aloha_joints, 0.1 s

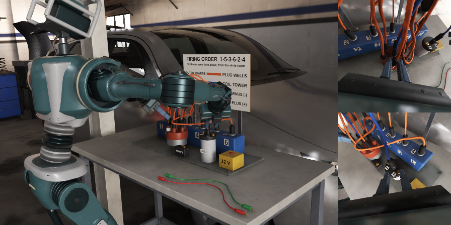R joints 107 87 -117 108 120 -46 -49, 452 -330 994, 40 57 -72, 82 -58 0, 27. L joints 94 12 -103 115 44 -69 86, 434 -87 997, 59 -35 -73, -51 -86 0, 15. Torso joints 420. Base. Camera -507 -1169 1330, 65 73 -22, 74 -67 -5
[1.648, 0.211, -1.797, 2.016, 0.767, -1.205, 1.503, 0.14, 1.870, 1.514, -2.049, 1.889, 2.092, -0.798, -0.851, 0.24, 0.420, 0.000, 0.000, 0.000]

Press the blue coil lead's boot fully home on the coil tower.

[1.648, 0.212, -1.797, 2.016, 0.767, -1.204, 1.502, 0.00, 1.871, 1.515, -2.049, 1.892, 2.088, -0.797, -0.849, 0.24, 0.420, 0.000, 0.000, 0.000]
